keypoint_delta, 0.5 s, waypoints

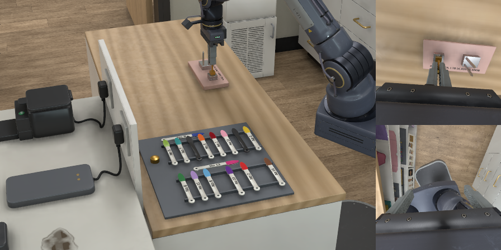R 533 719 1987, 0 100 0, 86 0 51, 110. L 58 913 1881, 0 100 0, -27 0 96, 4. Base. Camera 1000, -1 53 85, 100 2 0

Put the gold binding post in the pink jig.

R500500500500500500500500500 L500513500501499496499499505 B500500500
